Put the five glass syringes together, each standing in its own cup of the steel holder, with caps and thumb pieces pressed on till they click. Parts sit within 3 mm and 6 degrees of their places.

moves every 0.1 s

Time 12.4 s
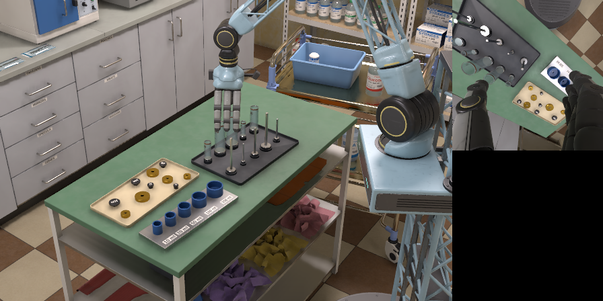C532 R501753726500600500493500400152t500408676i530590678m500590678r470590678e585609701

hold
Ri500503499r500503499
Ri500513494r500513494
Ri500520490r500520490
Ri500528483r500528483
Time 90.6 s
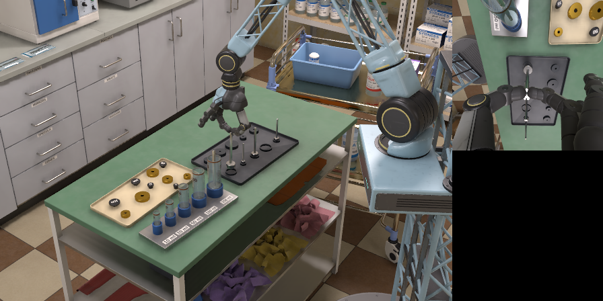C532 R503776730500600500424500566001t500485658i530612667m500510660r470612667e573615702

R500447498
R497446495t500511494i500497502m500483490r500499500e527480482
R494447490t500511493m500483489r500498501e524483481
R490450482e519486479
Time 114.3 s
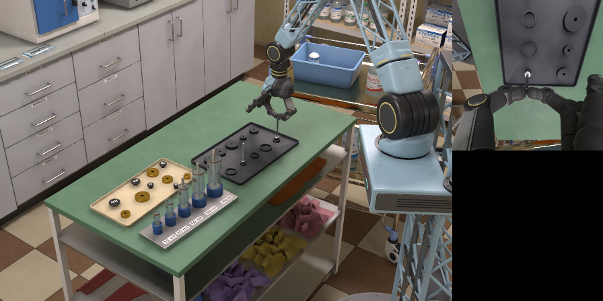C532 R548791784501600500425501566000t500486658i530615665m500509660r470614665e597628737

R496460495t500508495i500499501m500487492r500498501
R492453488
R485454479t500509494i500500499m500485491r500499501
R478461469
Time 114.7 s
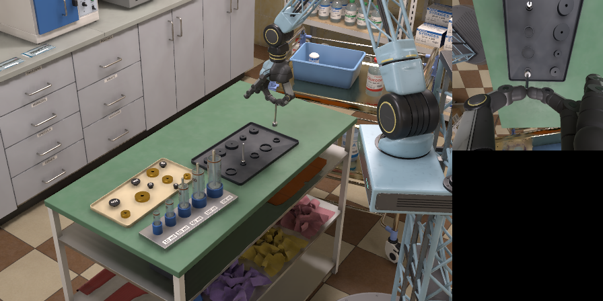C532 R544772779500600500425500566000t500486658i530615665m500509660r470612666e602617726

R473471463t500510494i500500499m500484490r500498502
R470480459t500511493i500495503m500483489
R469484457
R468485456m500482488r500498501e492491479
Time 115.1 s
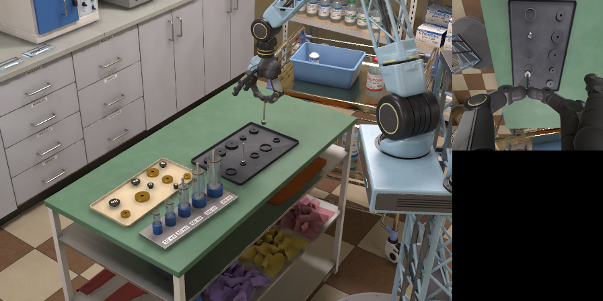C532 R532762762501600500425500566000t500486658i530611667m500508661r470610668e598611714

R468486455t500512493i500497503m500481488r500498501
R469486456
R468485456t500513492i500497502m500480487r500498501
R468485457t500513491i500499501m500479486r500498501
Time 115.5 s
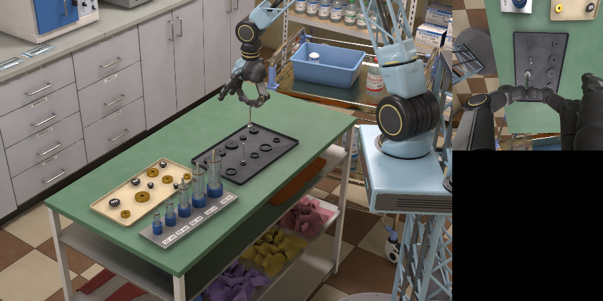C532 R518755743501600500425500566000t500486659i530609669m500508661r470608669e594607705

R469486457
R469486456t500514490i500499500m500478484r500498501
R468485456t500515490i500500499e492498486
R469485456i500500499m500477483r500498501e491499488
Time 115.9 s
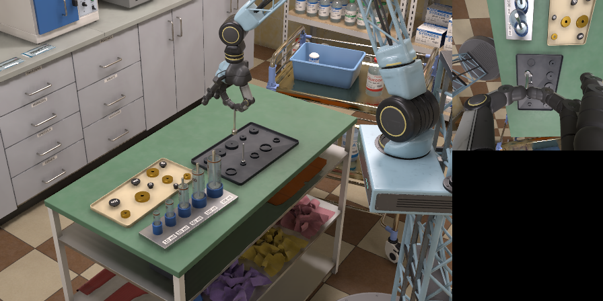C532 R504749724501600500425500566000t500486659i530607670m500508661r470606670e589606697

R469486457i500497502m500476483r500498501e489499488
R468486456t500516489i500496503m500476482
R468486456i500495503m500475482r500498501
R469486456
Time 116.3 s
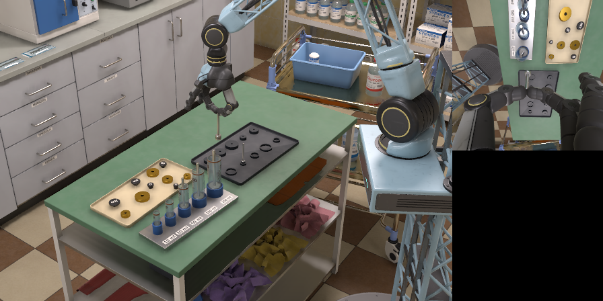C532 R490743705501600500425500566000t500486659i530604672m500508661r470604671e583606691

R469486456t500517488m500474480r500498502
R469485456t500518488i500498501m500473480r500498502
R469485456
R469486457t500518487i500498501m500472478r500497501e482506491
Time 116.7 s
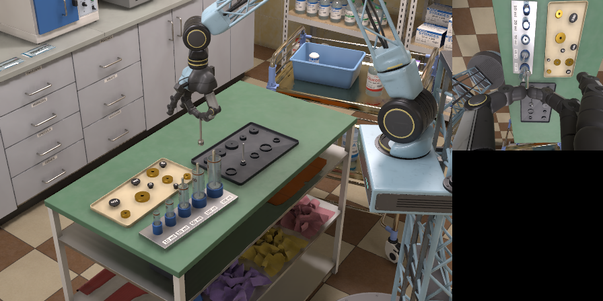C532 R477737686501600500425501566000t500486659i530602673m500508661r470602673e576608685

R468487457e481508492
R468487457t500519486i500498501m500471477e479509490
R470493457i500498501m500470476r500499501e477511489
R471503459e474513490
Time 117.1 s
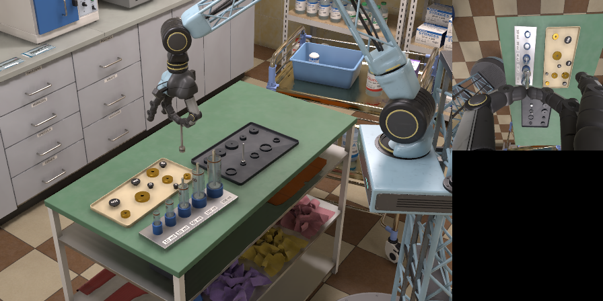C532 R463732667501600500425501566000t500486659i530600674m500508661r470600674e566612681

R475516465t500520485i500497501m500469475r500497501e472516492
R480528474
R487536483t500521484i500498501m500468473r500498501
R493538491
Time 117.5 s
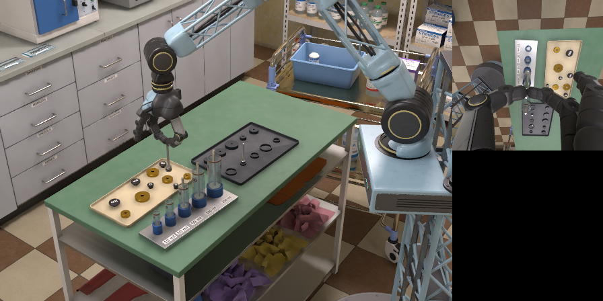C532 R454742655501600500425501566000t500486659i530597675m500508661r470597675e554620678

R498539496i500498501r500498501
R500538499
R500532500500500501500
R500523500e492508503
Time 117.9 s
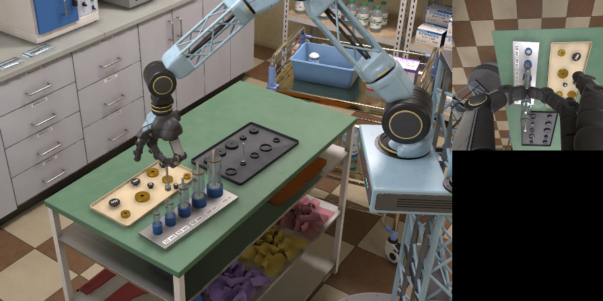C532 R454757654501600500425501566000t500486659i530596676m500508661r470595676e547625678

R501516500e495506504
R501513501
R500509500
hold
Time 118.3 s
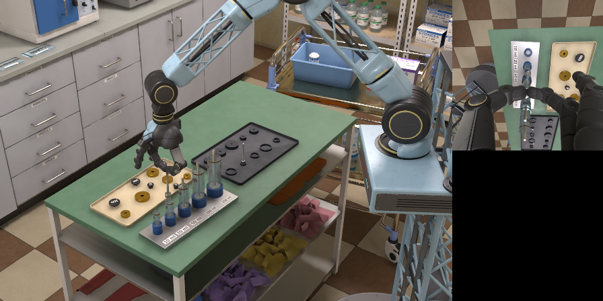C532 R454764654500600500425500566000t500486659i530595676m500508661r470595676e544628679

hold
hold
hold
R499506501499500499500
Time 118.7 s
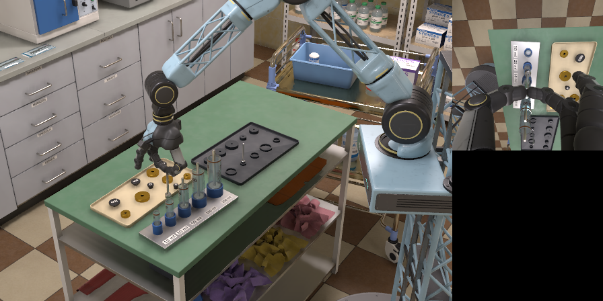C532 R454765654500600500425500566000t500486659i530595676m500508661r470595676e544628679

R499511502499500497500
R499514502
R499514500
R500519499
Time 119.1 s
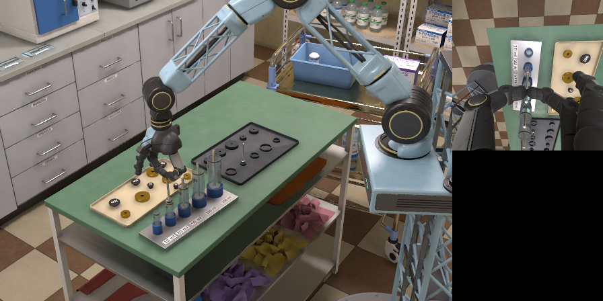C532 R453770654503600499425503566000t500486659i530595676m500509661r470595676e541632680

R500529500
R500537501
R500537500
R501531500
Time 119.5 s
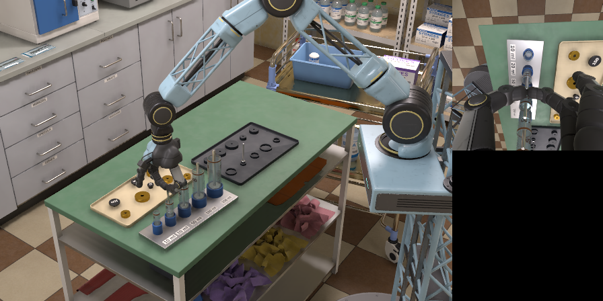C532 R453783654503600499425503566000t500486659i530595676m500509661r470595676e536637679

R501523500e491512504
R501514500e495508504
Re498503501
R500504500
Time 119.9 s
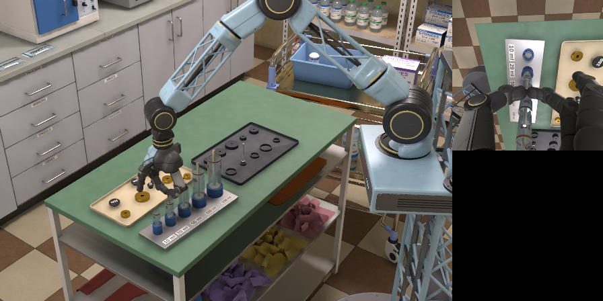C532 R453786654503600499425503566000t500486658i530595676m500509661r470595676e534640680

R500502500
R500501500
hold
hold
R501501500t500512493m500482488
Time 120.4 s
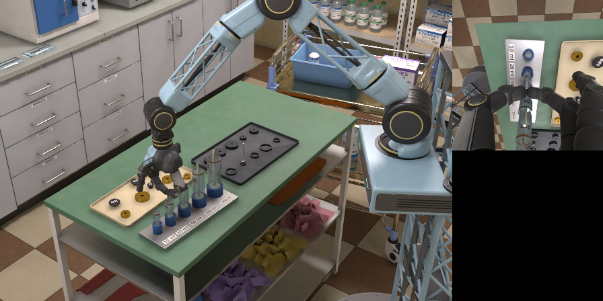C532 R453785654503600499425503566000t500486659i530595676m500509661r470595676e534639680

R502501500t500499500m500499500
Rm500501500
Rt500499500
Rt500499500m500502500
Rt500498500m500502500
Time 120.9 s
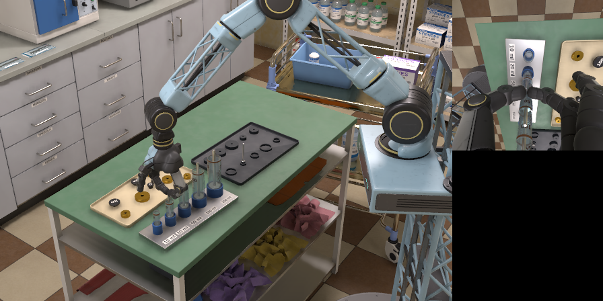C532 R454786654503600499425503566001t500485658i530595676m500509661r470595676e534639680

Rt500494500i500502499m500506500r500502499
R500497500t500492500i500514492m500509500r500515492
R500482500t500494500i500517491r500517491
R502465502t500498500i500516490r500516490
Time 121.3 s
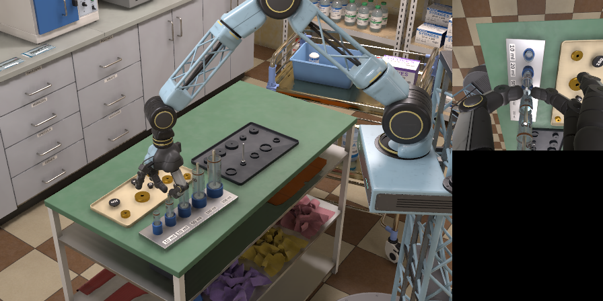C532 R454783654503600499425503566015t500479659i530606670m500517661r470606670e535638680

R508456510t500500499i500514491r500515489
R514458520i500512491r500513490
R521472533i500510492r500509493
R527487542500500500500m500500499r500505496e528481522
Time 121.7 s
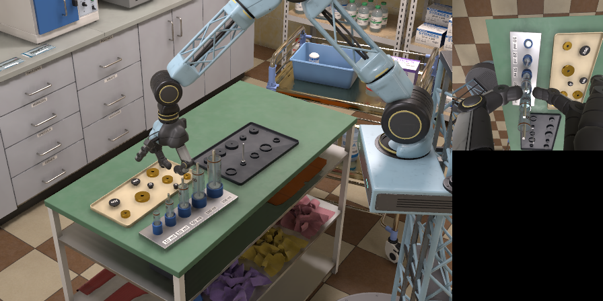C532 R459766662502600499425502566017t500479658i530622660m500519661r470622659e547626683

R530496546
R531500547r500502499
R531501546
R531501546500500500500
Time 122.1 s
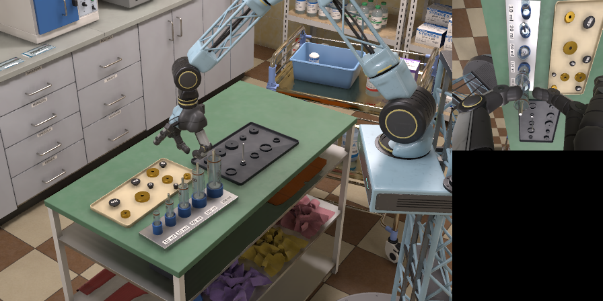C532 R473766682502600499425502566017t500479658i530624657m500519660r470625657e558620692

R531500547
R531500547e524492520
R531501546e524494520
R531501546e523494517
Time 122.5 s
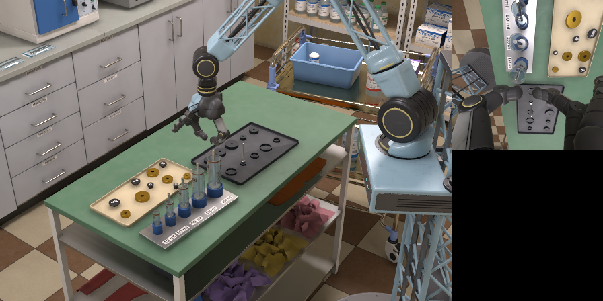C532 R486766702501600499424502566017t500479658i530624657m500519660r470625657e569617700

R531500546e523494515
R531501546501500500500e522495516
R531502546
R530503546500500500500
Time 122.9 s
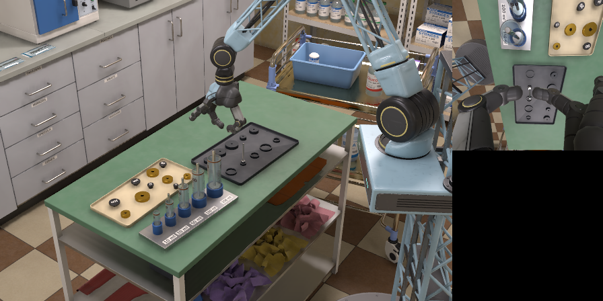C532 R500766722501600500424501565017t500479658i530624657m500519660r470625657e579615707

R529510544
R528520541
R523533534501500500500
R516542524
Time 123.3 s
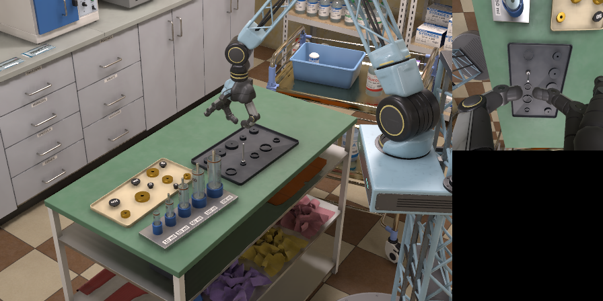C532 R511775740501600499424501565017t500479658i530624657m500519660r470625657e582618716

R509541513
R503534506e486518515
R501519502501500501500
hold
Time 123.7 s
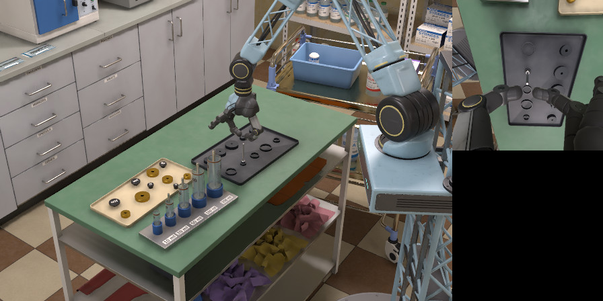C532 R514789744500600499424501565017t500479658i530624657m500519660r470625657e577625723

R500499499
hold
R500502500
R500507500
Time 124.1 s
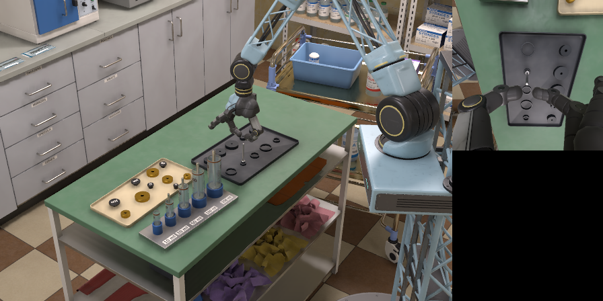C532 R514789743500600500424500565017t500479658i530624657m500519660r470625657e577625723

R501513500
R500516500
R500515500
R500508500
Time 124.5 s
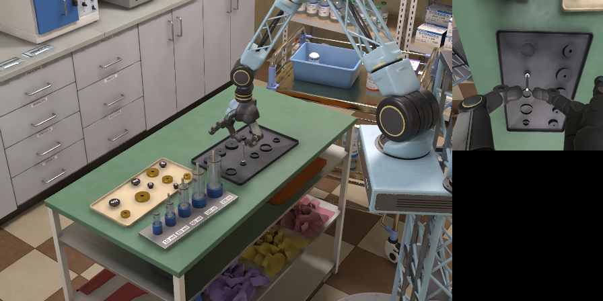C532 R514795743500600500424500565017t500479658i530624657m500519660r470625657e573629724

hold
hold
Rt500502500m500499500
Rt500505500m500495500
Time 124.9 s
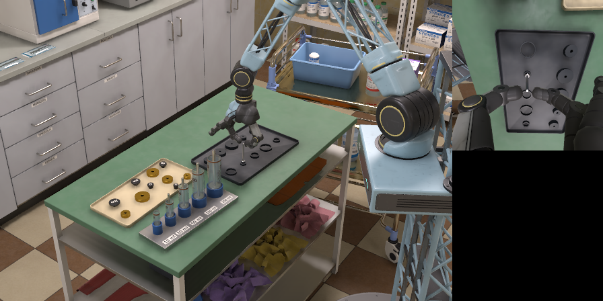C532 R514796743500600500424500565016t500479657i530624657m500519660r470625657e573629725

hold
Rt500504500m500495500
Rt500503500m500495500
Rt500503500m500495500
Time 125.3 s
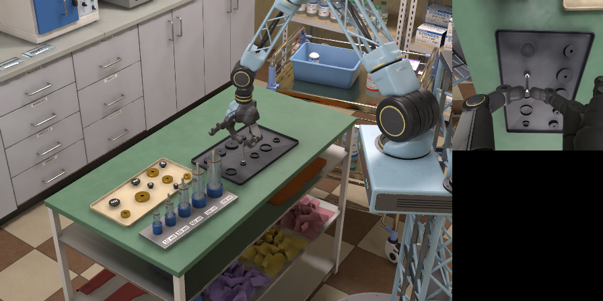C532 R514796743500600500424500565006t500484658i530624657m500513660r470625657e573629725

Rt500504500m500495500
Rt500504500m500495500
Rt500504500
Rt500502498m500495497
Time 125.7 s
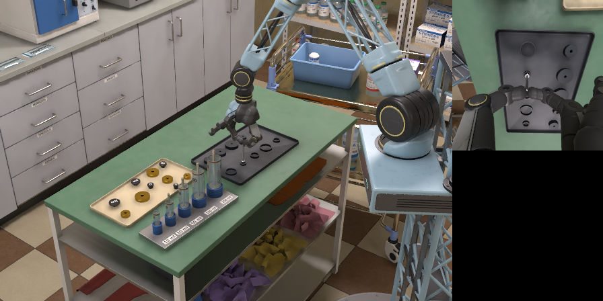C532 R514796743500600500424500565000t500487658i530624657m500509661r470625657e573629724

Ri500497503r500498502
Rt500503498i500496504m500494497r500497502
Rt500504498i500494505m500494497r500497503
Rt500505498i500497503m500493497r500497502
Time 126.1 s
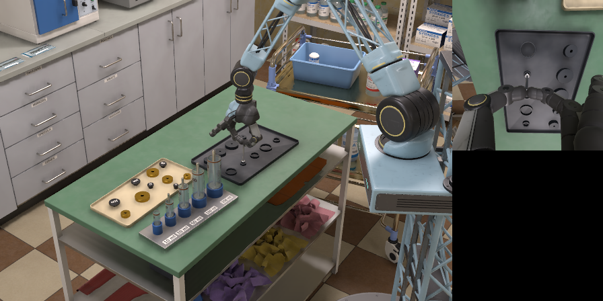C532 R514796743500600500424500565000t500486658i530620661m500508660r470622660e573629725

Rm500492496r500495504
R500499500t500505497i500498502
Rt500506497i500498501m500491495r500495504
R500498500
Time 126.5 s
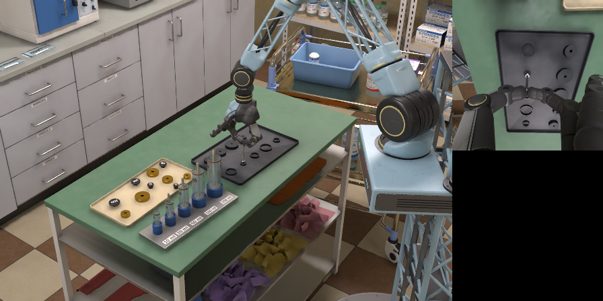C532 R514796743500600500424500565000t500486658i530618663m500508660r470617663e573629724

R500497500t500507496m500489494r500497502
R500493500
R501480500t500508495m500488493r500498501
R501466500i500505496m500487492r500498501
